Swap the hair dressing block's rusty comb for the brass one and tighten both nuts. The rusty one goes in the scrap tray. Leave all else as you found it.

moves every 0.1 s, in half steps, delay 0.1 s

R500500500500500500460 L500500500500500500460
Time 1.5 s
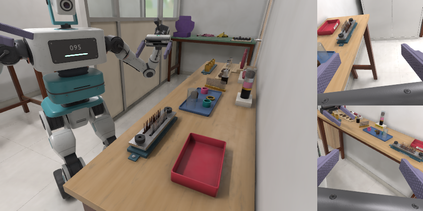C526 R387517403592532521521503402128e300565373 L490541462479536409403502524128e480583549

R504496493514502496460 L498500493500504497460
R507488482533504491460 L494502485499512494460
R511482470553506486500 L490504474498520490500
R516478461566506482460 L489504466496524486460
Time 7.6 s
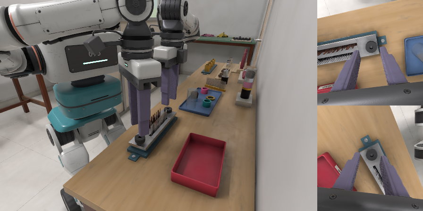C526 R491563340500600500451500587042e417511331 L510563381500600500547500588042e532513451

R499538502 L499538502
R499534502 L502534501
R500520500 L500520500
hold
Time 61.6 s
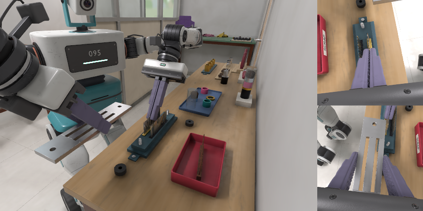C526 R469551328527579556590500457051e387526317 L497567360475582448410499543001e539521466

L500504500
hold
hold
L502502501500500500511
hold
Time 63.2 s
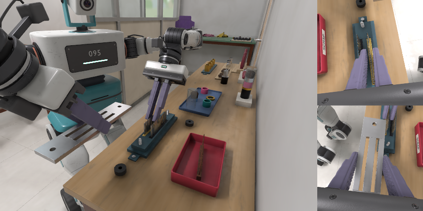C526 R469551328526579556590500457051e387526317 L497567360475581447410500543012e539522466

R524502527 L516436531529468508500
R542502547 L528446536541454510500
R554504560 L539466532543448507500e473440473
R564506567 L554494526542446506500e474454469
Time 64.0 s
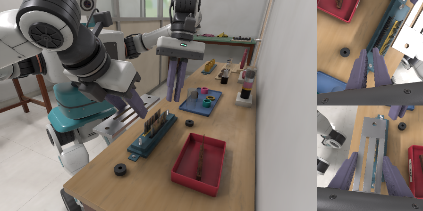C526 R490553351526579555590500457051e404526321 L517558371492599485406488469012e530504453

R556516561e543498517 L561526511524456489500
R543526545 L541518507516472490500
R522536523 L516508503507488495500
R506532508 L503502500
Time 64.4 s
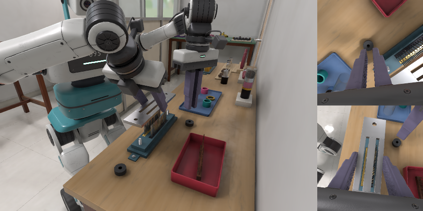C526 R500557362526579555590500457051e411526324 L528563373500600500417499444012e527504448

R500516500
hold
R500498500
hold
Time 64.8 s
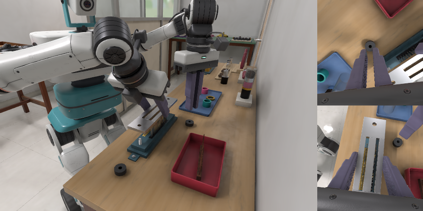C526 R501561363526579556590500457051e411528324 L528563373500600500418500443012e527504448

R500506500 L500498500500500500530
R500522500
R498534499
R498538499
R500532500
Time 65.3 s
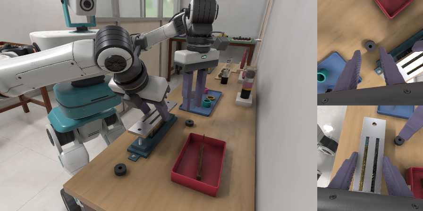C526 R501566363526579556590500457051e410531323 L528563373500600500418500443042e527504448

R499526502
R500522500
R500522500
R500518500
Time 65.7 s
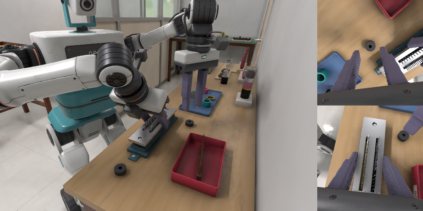C526 R501573363527579556590500457051e410535323 L528563373500600500418500443042e527504448

hold
hold
hold
R500502500500500500515
hold
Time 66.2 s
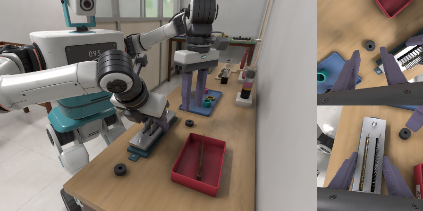C526 R501574363527579556590500457051e409535323 L528563373500600500418500443042e527504448

hold
hold
hold
hold
R500486500
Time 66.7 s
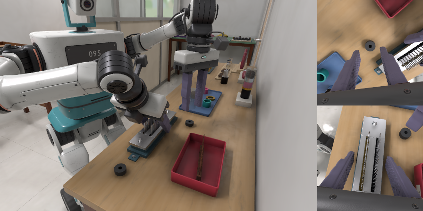C526 R501574363527579556590500457066e409535323 L528563373500600500418500443042e527504448

R498460499
R496436492492504506500
R492418481480512518500
R482426462471518526500
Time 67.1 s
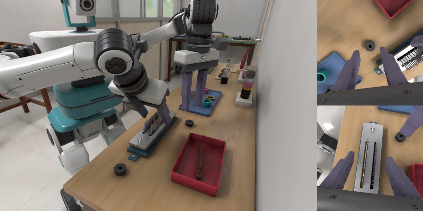C526 R500564362525582552589502455066e410530323 L528563373500600500418500443042e527504448

R466458431468522530500
R457492408467524527500
R453514400468522523500e483464502
R451522398468520520500
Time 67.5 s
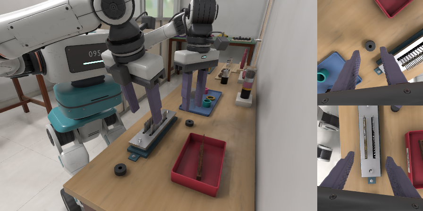C526 R492558343512596524578506438066e412514327 L528563373500600500418500443042e527504448

R451524398468520520500
R455522409472518518500
R464518430477516512500
R477512455484510507500
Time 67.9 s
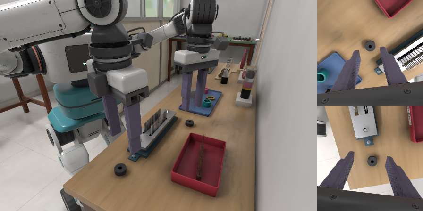C526 R483562325502600505569502428066e409512326 L528563373500600500418500443042e527504448

R491504482
R500500497
hold
hold
R502522501500500500476 L500522500
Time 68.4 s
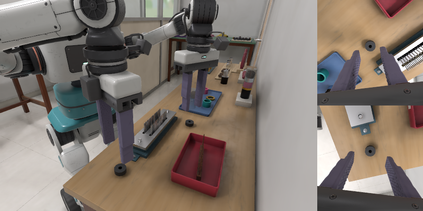C526 R481563321500600500567500426066e408511326 L528563373500600500418500443042e527504448

R502542501 L500544500
R500554500 L501554498
R502554501 L498552499
R500548500 L498546499
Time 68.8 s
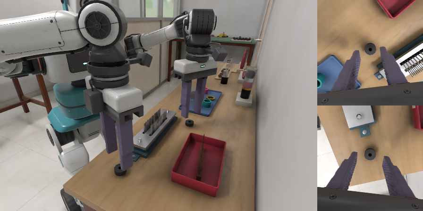C526 R481570321500600500567500426043e407515325 L528570373500600500418500443042e529507448

R500540500 L500540500
R500524500 L502522501
L500508500
hold
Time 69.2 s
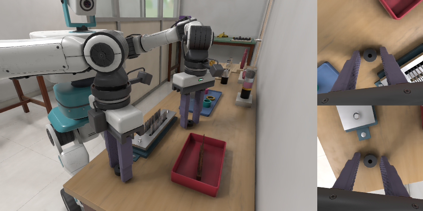C526 R482579321500600500567500426042e407519323 L528579373500600500418500443042e530511448

hold
R500498500500500500460 L500500500500500500460
R500498500500500500460 L500500500500500500460
R500500500500500500460 L500500500500500500460
hold
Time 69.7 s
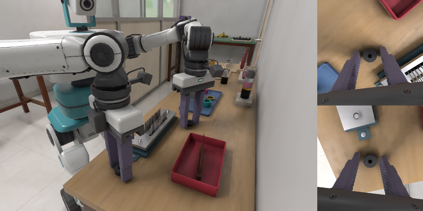C526 R481579321500600500567500426042e407519323 L528579373500600500418500443042e530511448

L500500500500500500473
hold
hold
hold
hold
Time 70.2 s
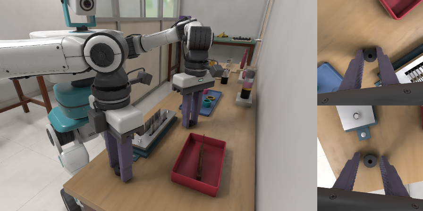C526 R481579321500600500567500426042e407519323 L528579373500600500418500443027e530511448

R500500500500500500473
R500498500500498500500 L500498500500498500500
R500488500500490500500 L500488500500482500500
R500476500500478500500 L500474500500462500500
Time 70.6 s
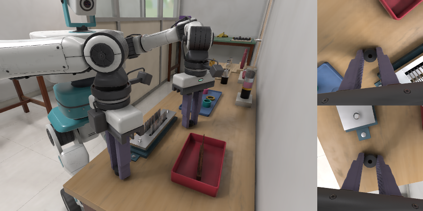C526 R481579321500600500567500426026e407519323 L528579373500600500418500443027e530511448

R499462502500466500500 L499462502500444500500
R500454503500456500500 L499456502500432500500e486468501
R503454505500452500500 L496456502500426500500e486466501
R505458509500450500500 L492460504500426500500e487470503
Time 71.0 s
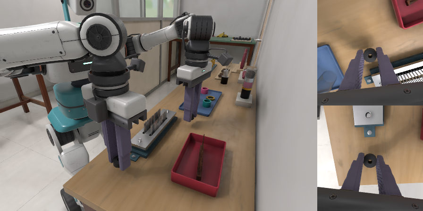C526 R482570322500600500586500448026e408515325 L528570373500600500452500412027e528504448

R510468519500448500500 L485470506500426500500
R514480530500448500500 L477478509500424500500
R520490539500448500500 L469488513502424501500
R522498546500448500500 L462496518500426503500
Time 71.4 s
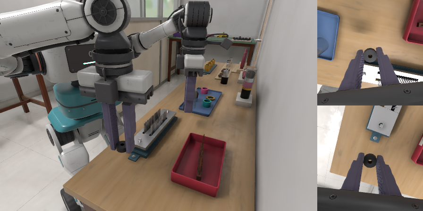C526 R484564327500600500599500485026e411513327 L524564375500600500507500400027e526499450

R522502549500448500500 L458500520499426502500
R522504546500450500500 L458502520500424500500
R520506539500458500500 L459502518502426501500e486470514
R516508531500466500500 L463506517502434501500
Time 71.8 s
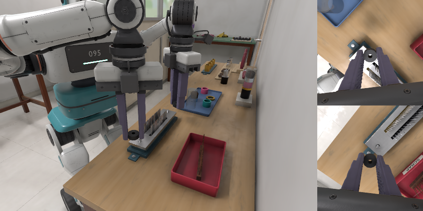C526 R489564337500600500597500523026e416514329 L515564379500600500560500420027e524493454

R508514519500480500500 L474514513500456500500
R505518509e502502501 L486520507500478500500
R503512503 L495512503
L499504502502498501500
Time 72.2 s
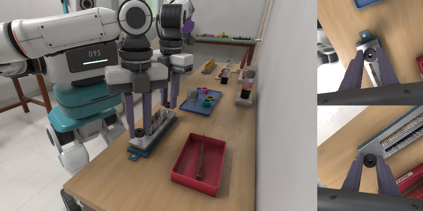C526 R491567341500600500594500535026e418514330 L510567381500600500580500440027e523492455

L500500500500498500500
hold
hold
R500504500 L500502500
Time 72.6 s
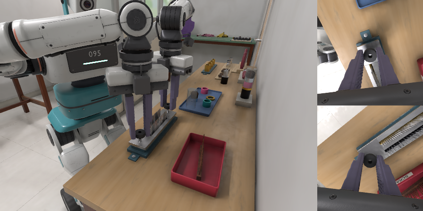C526 R491567341500600500594500535026e418514330 L510567381500600500580500440027e523492455

R500508500 L500506500
R499510502 L502510501
R500508500 L502510501
R500508500 L500508500
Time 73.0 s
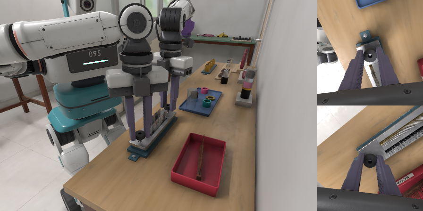C526 R491569341500600500594500535026e417515330 L510568381500600500580500440027e523492455

R500508500500504500500 L500508500500506500500
R500506500500532500500 L500504500500534500500
R500502500500564500500 L498500499499566502500
R500502500502590501500 L500500497500590500500
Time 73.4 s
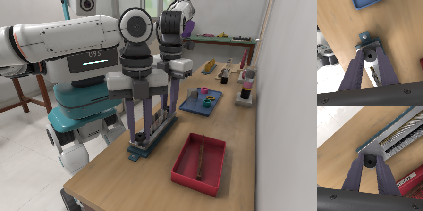C526 R491570341500600500598500519025e417515330 L510570381500600500568500427027e525495454

R500502500500606500500 L500500497500604500500
R500502500500612500500 L500500497499612502500
R500502500500612500500 L498500499499614502500
R500502500500612500500e496484502 L498500499500612500500e510518500
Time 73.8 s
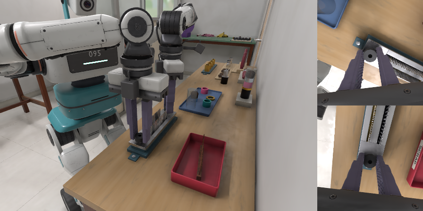C526 R491570341500600500588500452025e417514330 L510570381500600500507500400027e527499454

R499502502500614500500 L498500499500612500500
R497502500500614500500 L498500499500614500500
R497502500500612500500 L498500499500614500500
R497502500500612500500 L498500499500612500500
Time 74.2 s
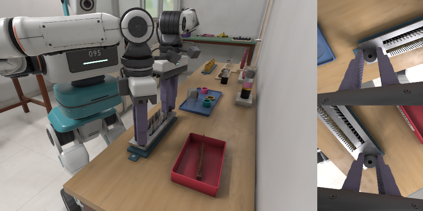C526 R491570341500600500512500401025e417511331 L510570381500600500422500437027e530505453

R497502500500614500500 L498500499500612500500
R497502503500614500500 L498500499500614500500e504514495
R497502503500612500500e498482506 L498500499500614500500
R497502503500612500500 L498500499500612500500
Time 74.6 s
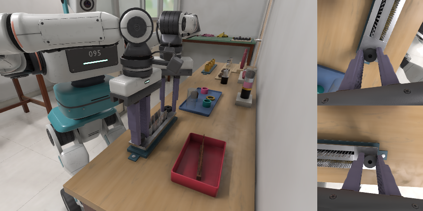C526 R491570340500600500433500426025e416508332 L510570381500600500401500517027e531508453

R497502503500612500500 L498500499500612500500
R497502503502612501500 L498500499500614500500
R499502504502614501500 L498500499500614500500
R499502504500614500500 L500500500500612500500e503510497
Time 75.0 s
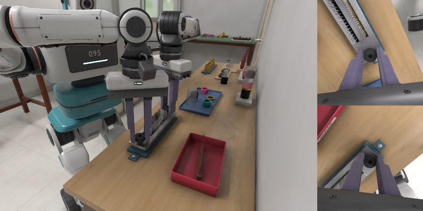C526 R491570340500600499400500491025e416505332 L510570381500600500439500579027e532512452

R499502504501612498500 L500500500500612500500
R499502504501612498500e498478512 L500500500500614500500
R499502504500604500500 L500500500500606500500
R500502503500566500500 L500500500498566499500
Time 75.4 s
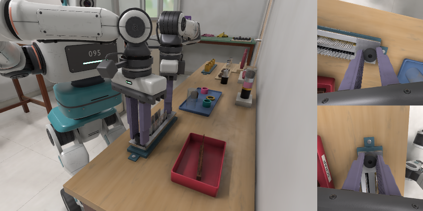C526 R490570340500600499428500569025e416501334 L510570381500600500519500598027e533515452

hold
L498500499500504500500
R500502503501500498500
hold
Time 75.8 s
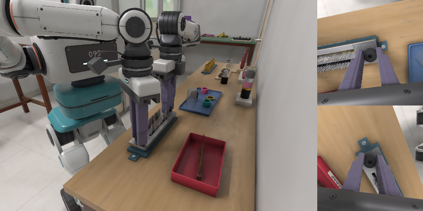C526 R490570340500600499451501587025e415500335 L510570381500600500547500588027e533516451

hold
R500500500500500500500
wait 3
R502500501500490500510 L500500500500490500510
R500502503500474500508 L500500500500476500506
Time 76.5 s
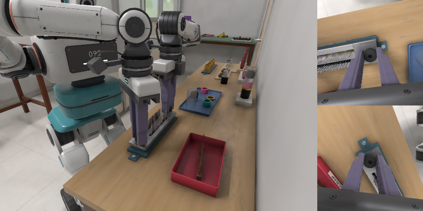C526 R490570340500600499451500587025e415500335 L510570381500600500547500588027e533516451

R500502503503440500500 L500500500500442500500
R500502503502406501500 L498500499500406500500
R501500498500392500500 L500500500500390500500
R500498500500388500500 L500500500500388500500
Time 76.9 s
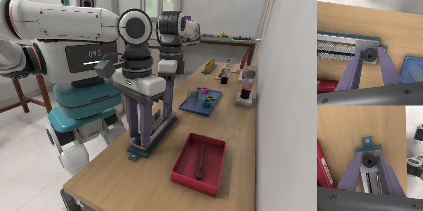C526 R490570341500600500414500550033e416503334 L510570381500600500496500600033e533514451

R500498500500388500500 L500500500500388500500e496482505
R500500500500388500500 L500500500500388500500
R500500500500388500500 L500500500500388500500
R500502500500388500500 L501500498500390500500
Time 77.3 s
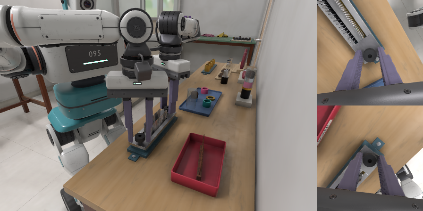C526 R490570341500600500402500479033e416506332 L510570381500600501430500571033e532511452

R500500500501388498500 L500500500500390500500e495480506
R500500500501390498500 L500500500500388500500
R500500500500390500500 L500498500498388499500
R502500501500388500500e503506500 L500500500498388499500
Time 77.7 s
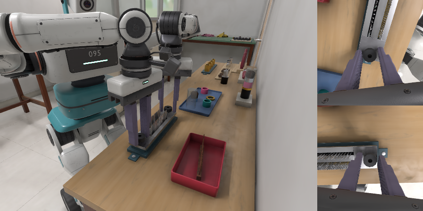C526 R490570341500600500459500409033e416510330 L510570381500600501401500485033e531507453

R502500501500388500500 L502500501500388500500
R500498500498388499500 L500500500499388502500
R500500500500388500500 L501500498500388500500e491476505
R500500500500388500500 L500500500500390500500
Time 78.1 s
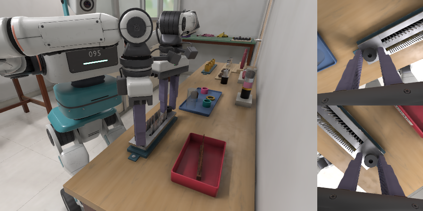C526 R490570341500600500542500409033e417512330 L510570381500600500446500416033e529503454

R500502500500388500500 L500498500500390500500
R500500500500388500500 L500500500500388500500
R500500500500390500500 L500500500500388500500
R500500500500390500500 L500500500500388500500
